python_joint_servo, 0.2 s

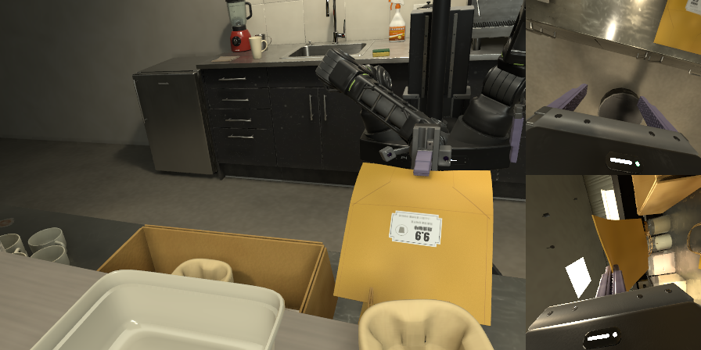R joints 5 60 40 85 10 -63 29, 803 3 1098, 99 0 13, 13 0 -99, 2. L joints -26 25 -28 78 -9 80 2, 548 231 1030, 0 0 -100, 0 -100 0, 110. Torso joints 502. Camera 1474 30 1433, -81 -38 -43, -37 92 -11
right.servo_j([0.091, 1.044, 0.706, 1.486, 0.166, -1.098, 0.509])
right.gripper.move(0.002)
left.servo_j([-0.457, 0.433, -0.485, 1.370, -0.156, 1.388, 0.040])
left.gripper.move(0.110)
torso.move(0.502)

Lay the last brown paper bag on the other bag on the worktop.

right.servo_j([0.084, 1.142, 0.676, 1.463, 0.120, -1.141, 0.541])
right.gripper.move(0.000)
left.servo_j([-0.457, 0.434, -0.485, 1.373, -0.156, 1.385, 0.040])
torso.move(0.503)
